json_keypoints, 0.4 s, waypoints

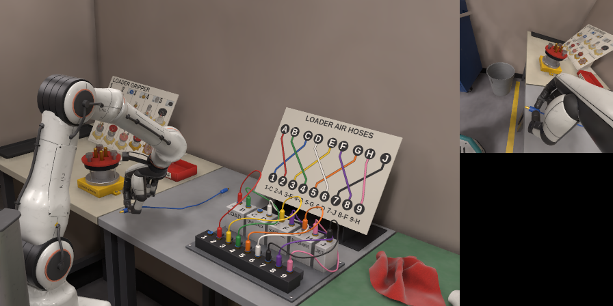R 545 -9 67, -21 17 -96, 78 62 -6, 0, tips 25 53 154, 26 80 156, 9 62 90, -14 59 80, -31 59 73. Base. Camera -938 -658 890, 91 21 -36, 23 -97 2
{"arm": {"points": [570.0, -29.8, 182.7, 536.8, -15.4, 67.8, 552.4, -3.0, 66.6], "thumb": [24.8, 52.7, 153.9], "index": [26.1, 79.5, 156.1], "middle": [9.0, 61.5, 90.2], "ring": [-14.0, 59.0, 79.8], "little": [-31.0, 59.1, 73.1]}, "base": [0.0, 0.0, 0.000]}

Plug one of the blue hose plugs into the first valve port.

{"arm": {"points": [540.3, 10.4, 242.5, 512.2, -1.6, 126.0, 529.9, 8.0, 122.5], "thumb": [27.9, 76.8, 139.9], "index": [30.9, 56.5, 142.1], "middle": [9.0, 64.3, 88.6], "ring": [-14.2, 60.1, 79.1], "little": [-30.6, 59.4, 72.1]}}
